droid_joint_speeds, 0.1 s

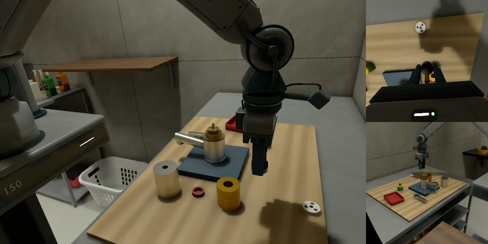R joints -10 47 9 86 -8 48 21, 623 161 114, -1 0 -100, 2 -100 0, 31. Torso joints 586. Base. Camera 681 -249 392, -43 81 -40, 90 43 -10

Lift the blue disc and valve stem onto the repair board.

[0.05, 0.34, -0.04, -0.14, -0.02, -0.20, -0.07, 0.81, 0.000, 0.000, 0.000, 0.00]
